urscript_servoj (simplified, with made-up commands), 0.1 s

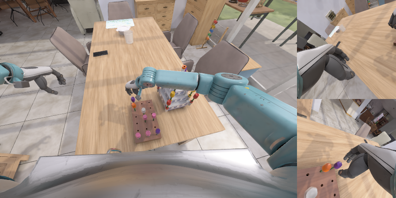R joints 69 12 -88 86 50 -52 28, 465 76 172, -1 -1 -100, 60 80 -1, 38, tips 15 20 125, 21 73 126, 4 74 125. L joints 52 93 -52 123 70 -52 32, 419 401 319, 0 0 -100, -99 10 0, 41, tips 15 -19 124, 21 -75 126, 4 -75 125. Torso joints 389. Base. Head -2 57. Camera 112 -2 672, 54 -2 -84, -4 -100 0
right: servoj([1.2079, 0.2113, -1.5402, 1.5080, 0.8682, -0.9043, 0.4938])
right: rq_move(154)
right: set_thumb([0.015, 0.020, 0.125])
right: set_index([0.021, 0.073, 0.126])
right: set_middle([0.004, 0.074, 0.125])
left: servoj([0.9057, 1.6193, -0.9120, 2.1437, 1.2289, -0.9159, 0.5574])
left: rq_move(145)
left: set_thumb([0.015, -0.019, 0.124])
left: set_index([0.021, -0.075, 0.126])
left: set_middle([0.004, -0.075, 0.125])
set_torso([0.389])
set_base([0.000, 0.000, 0.0000])
set_head([-0.0351, 0.9992])

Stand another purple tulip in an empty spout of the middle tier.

right: servoj([1.1829, 0.1655, -1.5474, 1.4386, 0.8454, -0.8737, 0.4850])
right: set_index([0.021, 0.073, 0.125])
left: servoj([0.9057, 1.6198, -0.9122, 2.1439, 1.2293, -0.9150, 0.5576])
left: rq_move(144)
left: set_index([0.021, -0.076, 0.126])
left: set_middle([0.004, -0.076, 0.125])
